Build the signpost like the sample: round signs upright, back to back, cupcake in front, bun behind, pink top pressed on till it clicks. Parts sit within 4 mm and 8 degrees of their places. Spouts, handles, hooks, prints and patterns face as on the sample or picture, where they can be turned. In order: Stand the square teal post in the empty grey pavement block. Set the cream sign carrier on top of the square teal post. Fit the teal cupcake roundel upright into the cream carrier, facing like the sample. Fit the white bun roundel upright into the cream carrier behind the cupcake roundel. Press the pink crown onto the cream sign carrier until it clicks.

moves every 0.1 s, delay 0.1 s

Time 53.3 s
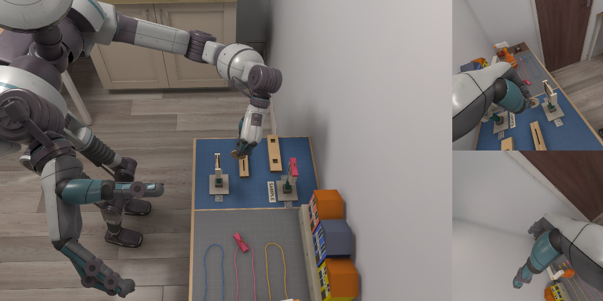C557 R468628296595514473470541414119t521486652i530630654m506630655e319634309 L511756417474596493503508600000t521450653i525432655m509445579e475749537

L487490487501534500500
L485490487501535500500
L484489488501535500500e516472460
L484488489501535500500e518458469
L485487492501534500500e519448475
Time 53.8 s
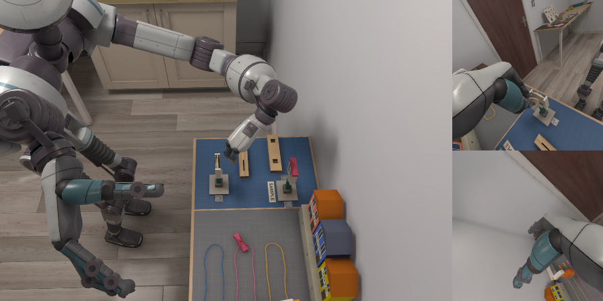C557 R468628296595514473470541414119t521486652i530630654m506630655e319635309 L505751412474596508555508583000t521450653i525432655m509445579e482740516

L484486493501534500500e516445476
L485488495501532500500e513447476
L486491496500528500500e509453478
L489497498500523500500e506461482
L491501499500518500500e504470486
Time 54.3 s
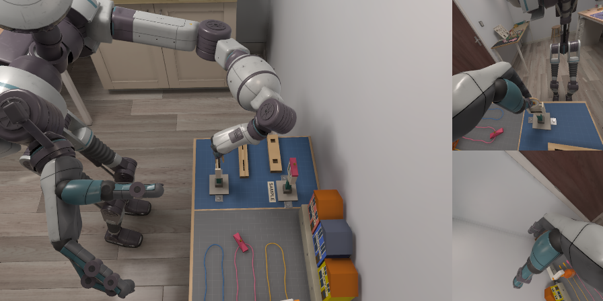C557 R468628296595514473470541414119t521486652i530630654m506630655e319634309 L497745409485597521593507536000t521450653i525432655m509445579e490714505

L494504499501512500500e503477490
L497506500501506500500e501485495
L500507500500502500500e501491498
Le500496500
hold
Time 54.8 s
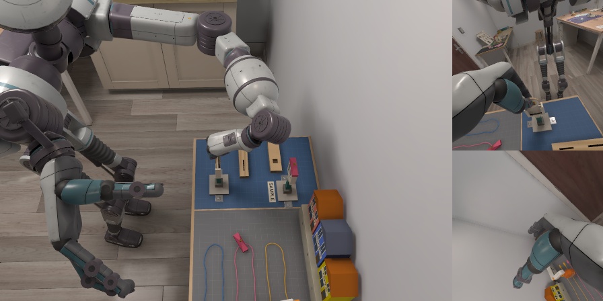C557 R468628296595514473470541414119t521486652i530630654m506630655e319635309 L495747409489596524598506521000t521450653i525432655m509445579e491703501

L500499500
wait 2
L500500500
hold
Le502484500
Le502469500
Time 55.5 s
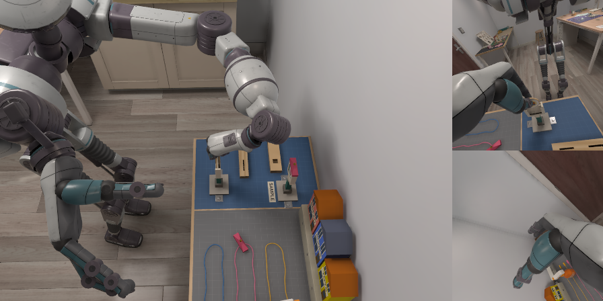C557 R468628296595514473470541414119t521486652i530630654m506630655e319635309 L495748409489596524597506521000t521450653i525432655m509445579e491703501

Le501462500
Le499463498
L500500500e498463497
Le497463494
Le496465493
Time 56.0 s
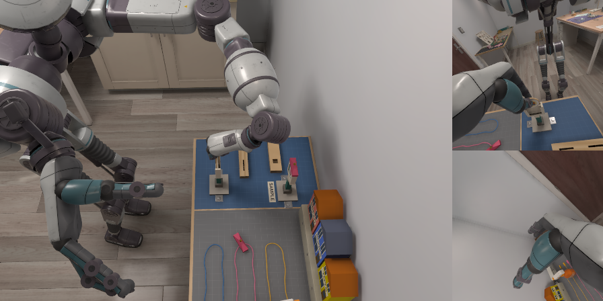C557 R468628296595514473470541414119t521486652i530630654m506630655e319635309 L494748409489596524598506521000t521450653i525432655m509445579e491686500

Le494464492
Le493465489
L500499500e492467488
Le491469487
L501499500e493478490
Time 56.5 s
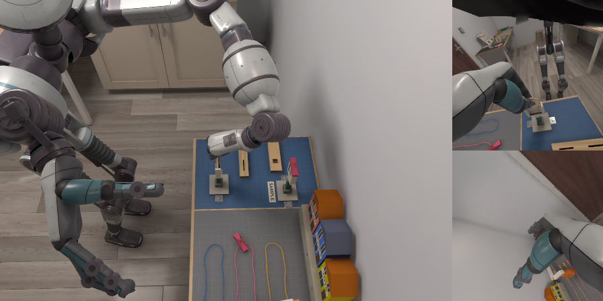C557 R468628296595514473470541414119t521486652i530630654m506630655e319635309 L494748409488596524598506521000t521450653i525432655m509445579e488668495

hold
hold
hold
hold
hold
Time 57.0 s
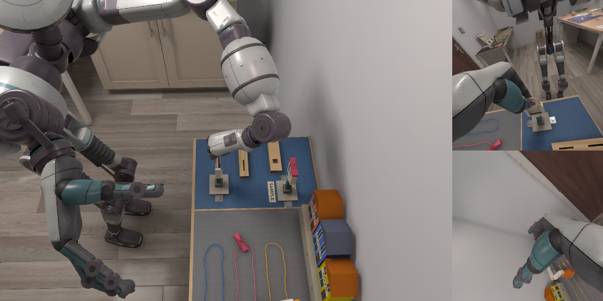C557 R468628296595514473470541414119t521486652i530630654m506630655e319635309 L495748409488596524598506521000t521450653i525432655m509445579e486663492

L499502500500500501500
L499504500500499502500e503510503
L500505500t503487496m500499500e504513504
L501505500e504514505
L500505500e504513503
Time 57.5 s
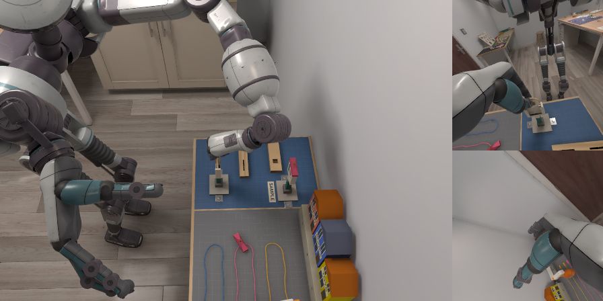C557 R468628296595514473470541414119t521486652i530630654m506630655e319635309 L494749409487596524597508522000t521450653i525432655m509445579e487666493

L500504500e503512504
L499504500e503511503
L499504500500500501500e503513503
L499506500e503514503
L500506500500500501500e503515503
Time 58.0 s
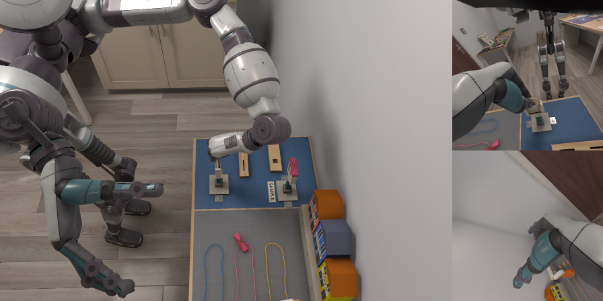C557 R468628296595514473470541414119t521486652i530630654m506630655e319635309 L494751409486596524597508522000t522451653i525432655m509444579e488672495

L501506500500500501500e503515502
L500506500e503515502
L500506501500500501500e502513503
L500505500e502513502
L500506500e502514501
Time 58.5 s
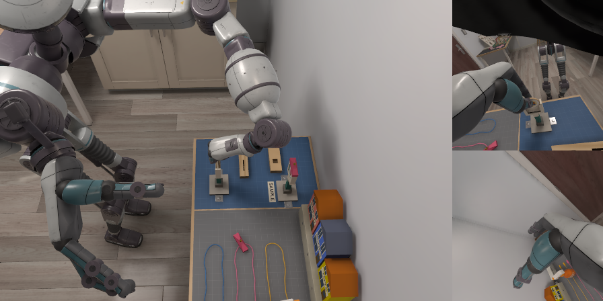C557 R468628296595514473470541414119t521486652i530630654m506630655e319635309 L494754409484596524597510522000t522451653i525432655m509444579e490679497

L500507500e502514501
L500505500e501510501
L500506500e501507499
L500505500500500501500e500503499
L500506500e500503499
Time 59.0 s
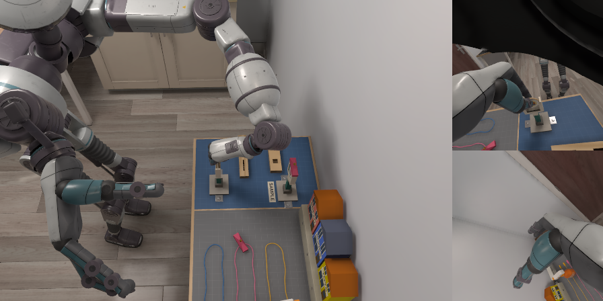C557 R468628296595514473470541414119t521486652i530630654m506630655e319635309 L494757409484596524597511522000t522450653i525432655m509444579e490685498

L500505500
L500505500
L500506500
L500500500
hold
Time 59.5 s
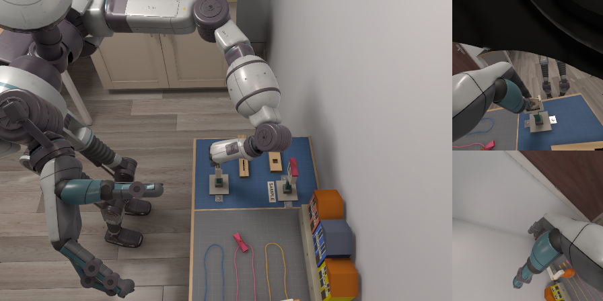C557 R468628296595514473470541414119t521486652i530630654m506630655e319635309 L494759409483596524597512522000t522451653i525433655m509444579e491686497

hold
L500500500
hold
hold
hold
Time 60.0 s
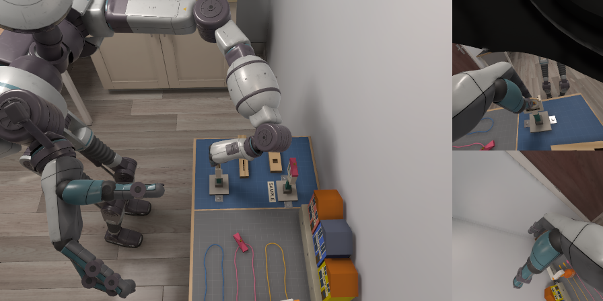C557 R468628296595514473470541414119t521486652i530630654m506630655e319635309 L495759409483596524597511522000t522451653i525432655m509444579e491686497

hold
Lt501493498i501507498
Lt499500500i500501500
Lt500501500i500499500
hold
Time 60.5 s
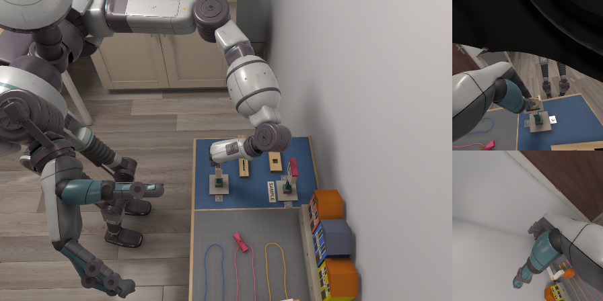C557 R468628296595514473470541414119t521486652i530630654m506630655e319635309 L495759409483596524597511522000t521452653i524431655m509444579e491686497

Lt501501500i500499500
L500500499
Lt500505500i499495500m500500501
Lt500507499i499494499m500499504
Lt500505500i499495500m500501508
